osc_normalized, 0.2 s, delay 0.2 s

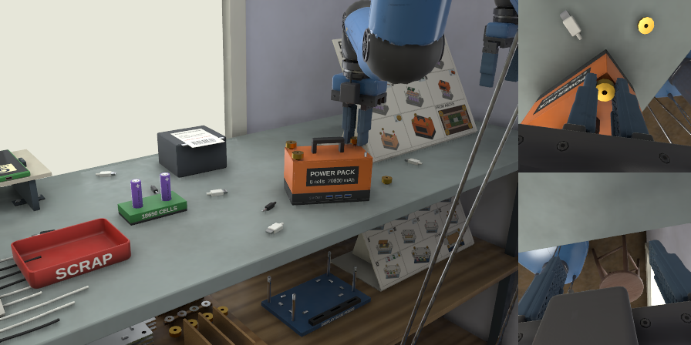R 351 -443 189, 0 0 -100, 0 -100 0, 94. L 416 -54 106, 0 0 -100, -97 -25 0, 20. Base. Camera -272 706 417, 75 -56 -36, -60 -80 0

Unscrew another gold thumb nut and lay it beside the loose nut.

[0.000, 0.000, 0.000, 0.000, 0.000, 0.000, -1.00, 0.005, -0.003, 0.001, -0.001, -0.001, 0.028, 0.75, 0.000, 0.000, 0.000]
